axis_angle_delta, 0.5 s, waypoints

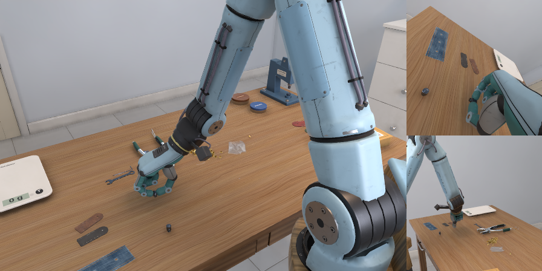R 652 -209 36, 10 6 -99, 88 45 12, 0, tips 18 35 106, 19 56 108, 6 45 64, -10 43 57, -22 41 52. Camera 395 399 581, 18 -85 -50, -98 -21 0

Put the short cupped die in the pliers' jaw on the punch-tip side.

position: 0.3 -7.5 0.0; rotation: 0.01 -0.12 -0.99 40.6; gripper: 0.1; thumb: 0.0 0.4 -0.2; index: 0.1 -0.4 -0.2; middle: 0.0 0.0 0.0; ring: 0.0 0.0 0.0; little: 0.1 -0.1 0.1
